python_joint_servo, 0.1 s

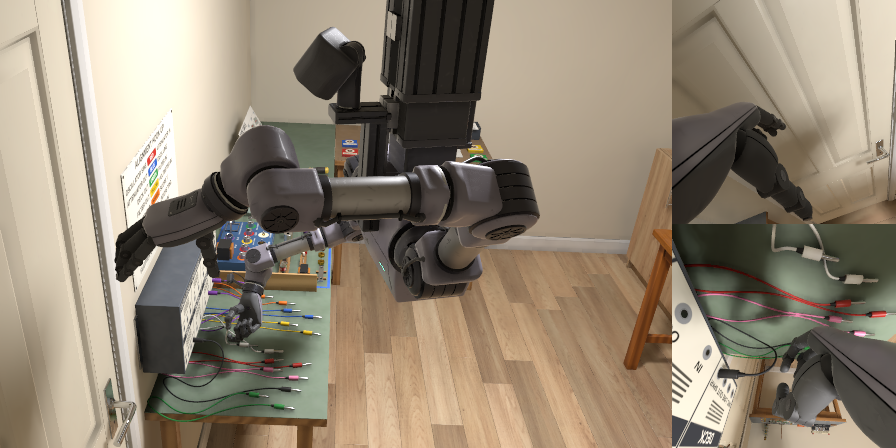R joints -16 41 89 98 -59 114, 381 -351 948, 64 77 -4, -25 16 -96, 6, tips 15 31 108, 22 61 109, 5 44 75, -11 40 66, -27 38 60. L joints 0 138 86 -22 50 164, 503 367 1620, 13 -18 -98, -98 15 -16, 96, tips 15 12 123, 26 -105 124, 5 -106 125, -16 -106 122, -40 -102 103. Torso joints 655. Base. Camera 481 1174 2103, -22 -86 -47, -97 23 4
right.servo_j([-0.282, 0.721, 1.560, 1.703, -1.027, 1.985])
right.gripper.move(0.006)
right.move_thumb(0.015, 0.031, 0.108)
right.move_index(0.022, 0.061, 0.109)
right.move_middle(0.005, 0.044, 0.075)
right.move_ring(-0.011, 0.040, 0.066)
right.move_little(-0.027, 0.038, 0.060)
left.servo_j([0.000, 2.401, 1.498, -0.387, 0.873, 2.858])
left.gripper.move(0.096)
left.move_thumb(0.015, 0.012, 0.123)
left.move_index(0.026, -0.105, 0.124)
left.move_middle(0.005, -0.106, 0.125)
left.move_ring(-0.016, -0.106, 0.122)
left.move_little(-0.040, -0.102, 0.103)
torso.move(0.655)
base.move(0.000, 0.000, 0.000)

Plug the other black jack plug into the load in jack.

right.servo_j([-0.331, 0.742, 1.585, 1.706, -1.007, 1.612])
right.move_thumb(0.015, 0.032, 0.108)
right.move_index(0.022, 0.061, 0.110)
right.move_ring(-0.012, 0.040, 0.066)
right.move_little(-0.027, 0.038, 0.059)
